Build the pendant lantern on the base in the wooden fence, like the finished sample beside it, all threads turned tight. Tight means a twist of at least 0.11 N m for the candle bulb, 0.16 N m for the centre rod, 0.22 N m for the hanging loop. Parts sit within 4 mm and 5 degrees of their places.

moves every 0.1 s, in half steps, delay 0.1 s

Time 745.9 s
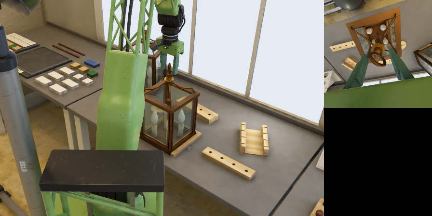C533 R514672585500600500422500562055e490527506

R500500500500490500460
R500500500500498500464
hold
hold
hold
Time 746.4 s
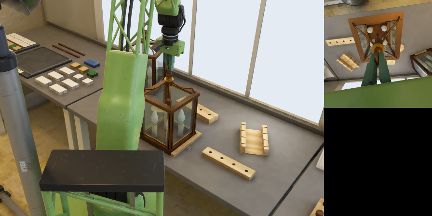C533 R514672585500600500416500555008e490527506

hold
R500500500500500500497
hold
hold
R499500501500534500500
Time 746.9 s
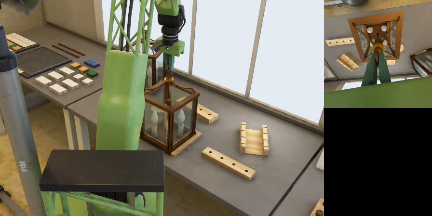C533 R515672585500600500417500555007e490527506

R500500503500568500500
R500500503500582500500
R500500500500582500500
R500500500500582500500
R501500501500584500500
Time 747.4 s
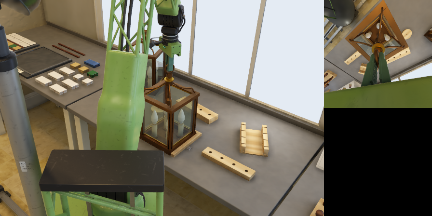C533 R514672585500600500464500593007e490527506

R501500501500584500500
R500500500500582500500
R500500500500582500500
R500500500500582500500
R500500500499582501500
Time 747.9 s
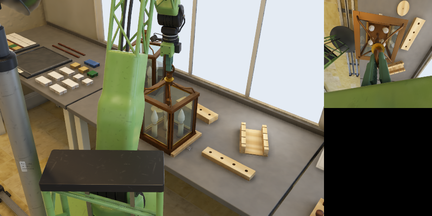C533 R515672585500600500540500592007e490527506

R500500500499582501500
R500500500500582500500
R499500499500582500500
R499500499500582500500
R499500499500582500500
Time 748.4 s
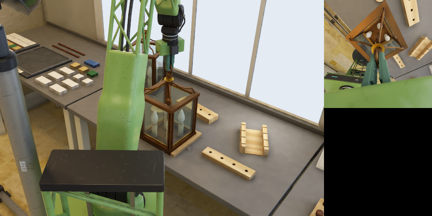C533 R515672585500600500592500539007e490527506

R499500499500582500500
R499500499500582500500
R499500499500582500500
R497500497500582500500
R497500497500582500500
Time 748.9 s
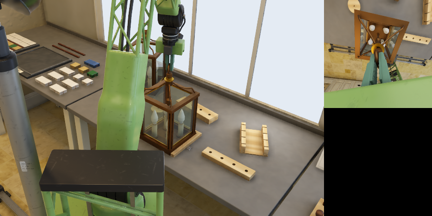C533 R515672585500600500593500465007e490528506

R496500499500582500500
R496500499501582501500
R496500499501582501500
R496502499500582500500
R496502499500582500500
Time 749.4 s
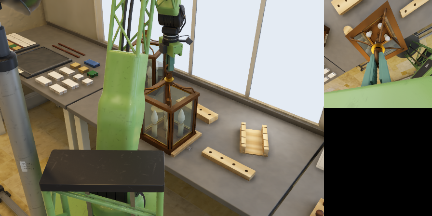C533 R515672585500600500543500410007e490527506

R494502500500584500500
R494502500500584500500
R494502500500582500500
R496502501500582500500
R496502501500582500500
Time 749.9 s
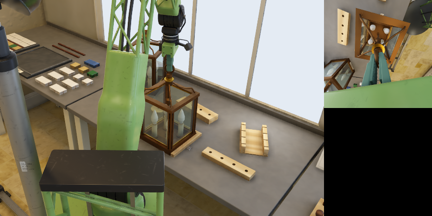C533 R515672585500600500468500405007e490527506

R496502501500582500500
R494502503500582500500
R494502503501582501500
R494502503501582501500
R497502503500582500500
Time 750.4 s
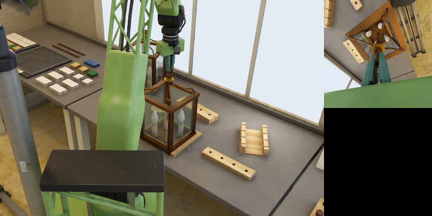C533 R515672585500600500411500454007e490527506

R497502503500582500540
R497502503500560500540
R497502503500528500540
R499500501500506500540
hold
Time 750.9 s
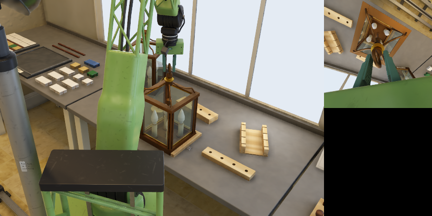C533 R514672585500600500400500503036e490528507

hold
hold
hold
R500500500500466500500
R500500500500432500500
R500500500500418500500
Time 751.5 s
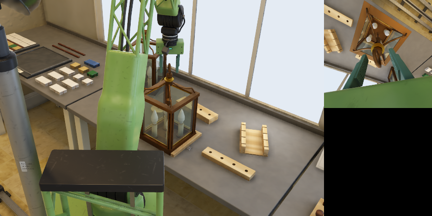C533 R514672585500600500400500493056e490528506

R500500500500416500500
R500500500500416500500
R500500500500416500500
R500500500500416500500
R500500500500416500500
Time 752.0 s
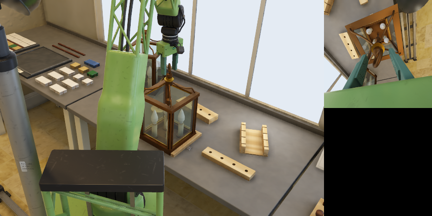C533 R514672585500600500434500425056e490528506

R500500500500416500500
R500500500500416500500
R500500500499416499500
R500500500499416499500
R500500500500416500500
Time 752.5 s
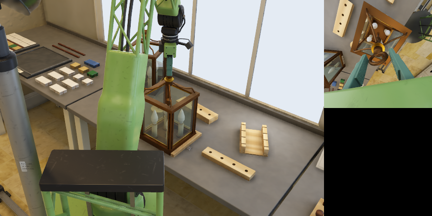C533 R515672585500600500506500400056e490528506

R500500500500416500500
R500500500500416500500
R500500500500416500500
R500500500500416500500
R500500500500416500500
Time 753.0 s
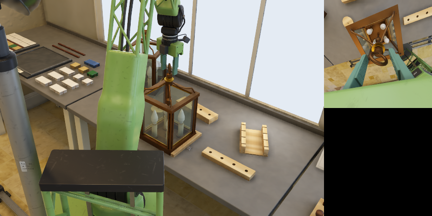C533 R515672585500600500575500434056e490528506

R500500500500418500500
R500500500500418500500
R500500500500416500500
R500500500500416500500
R500500500500416500500
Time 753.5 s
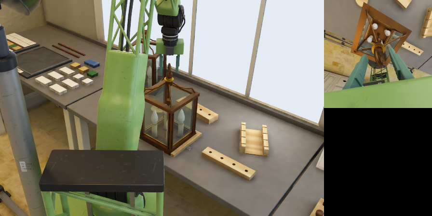C533 R514672585500600500600500506056e490528506

R500500500500416500500
R500500500499416499500
R500500500500416500500
R500500500500416500500
R501500499501416499500
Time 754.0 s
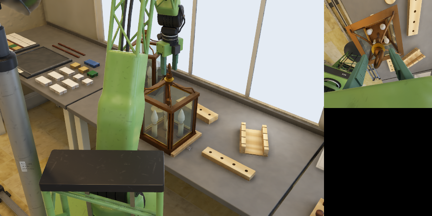C533 R514672585500600500567500574056e490528507

R500500500501416499500
R500500500500416500500
R500500500500416500500
R500500500500416500500
R500500500500418500500
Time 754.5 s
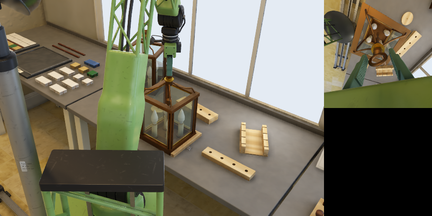C533 R515672585500600500495500600056e490528506

R500500500500418500500
R500500500500416500500
R500500500500428500460
R500502500500460500460
R500500500500488500460
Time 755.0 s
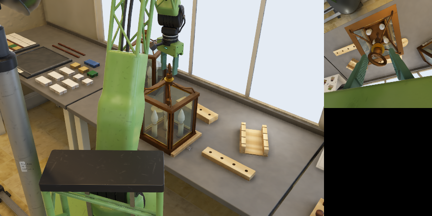C533 R515672585500600500428500570055e490528507

R500498500500500500461
hold
hold
hold
hold
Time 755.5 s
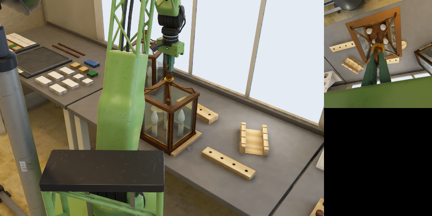C533 R515672585500600500425500566008e490528507

R499498501500514500497
R499498501500546500500
R497498500500572500500
R497498500500584500500
R499498501500586500500
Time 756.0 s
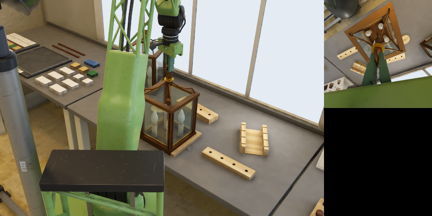C533 R515673585500600500447500585007e490528507

R499498501500586500500
R497498500500586500500
R497498500500586500500
R497498500500586500500
R497498500500586500500
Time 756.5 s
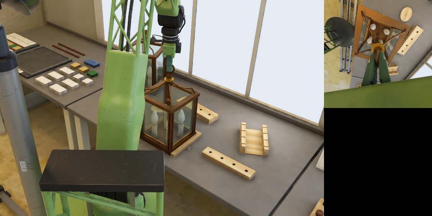C533 R515673585500600500522500598007e490528506

R497498500499586501500
R497498500499586501500
R499498501500586500500
R499498501500586500500
R497498500500586500500
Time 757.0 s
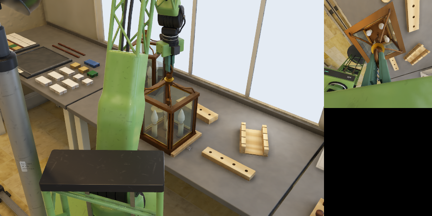C533 R515673585500600500584500554007e490528507

R497498500500586500500
R499498501500586500500
R499498501500586500500
R497498500500586500500
R497500500500586500500
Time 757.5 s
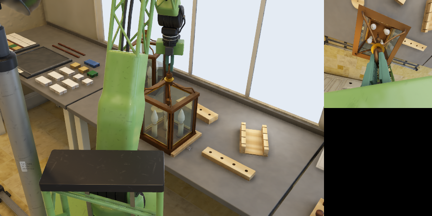C533 R515673585500600500598500479007e490528507

R499500501500586500500
R499500501500586500500
R497500500500586500500
R497500500500586500500
R499500501501586501500
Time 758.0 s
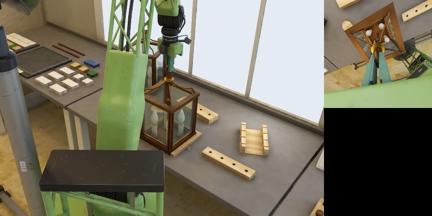C533 R515673585500600500555500416007e490528507

R499500501501586501500
R497500500500586500500
R497500500500586500500
R497500500500586500500
R497500500500586500500
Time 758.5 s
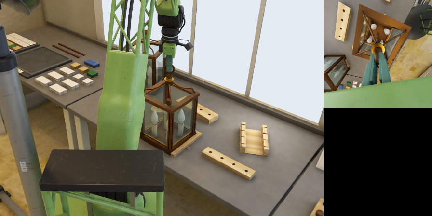C533 R515673585500600500479500402007e490528507

R499500501500586500500
R497500500500586500500
R497500500501586501500
R497500500501586501500
R499500501500586500500
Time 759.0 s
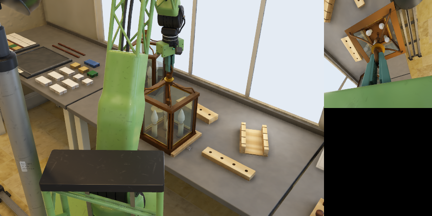C533 R515673585500600500416500445007e490528507

R499500501500584500540
R497500500500562500540
R497500500500530500540
R500500500500508500535
hold
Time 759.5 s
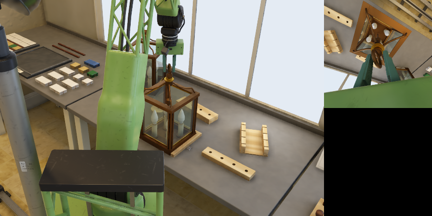C533 R514673585500600500400500502035e490528507

hold
hold
hold
R500500500500466500500
R500500500500430500500
R500500500500416500500
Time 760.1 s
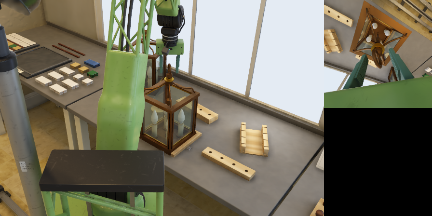C533 R515673585500600500400500493056e490528507

R500500500500416500500
R500500500500416500500
R500500500500416500500
R500500500500418500500
R500500500500418500500
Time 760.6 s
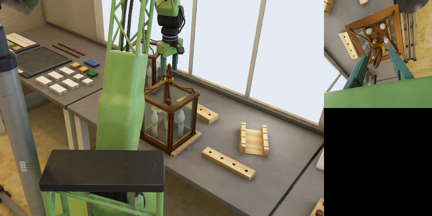C533 R515673585500600500434500424056e490528507

R500500500500416500500
R500500500500416500500
R500500500500416500500
R500500500499416499500
R500500500499416499500
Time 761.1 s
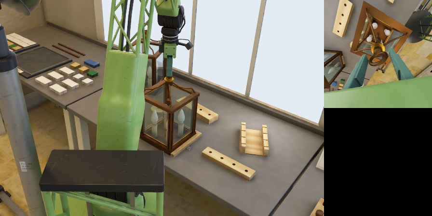C533 R514673585500600500506500400056e490528507

R500500500500416500500
R500500500500416500500
R500500500500416500500
R500500500500416500500
R500500500500416500500
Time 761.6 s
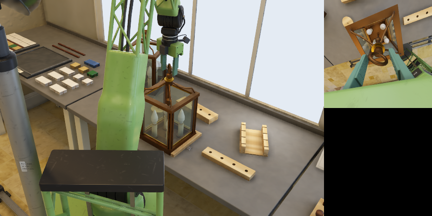C533 R514673585500600500575500434056e490528507

R500500500500416500500
R500500500500416500500
R500500500500418500500
R500500500500418500500
R500500500500416500500
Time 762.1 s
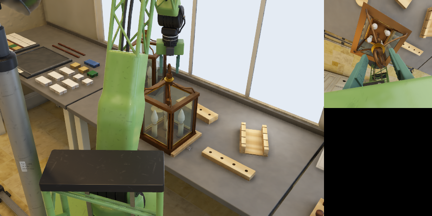C533 R515673585500600500600500506056e490528507

R500500500500416500500
R500500500500416500500
R500500500500416500500
R500500500500416500500
R500500500501416499500
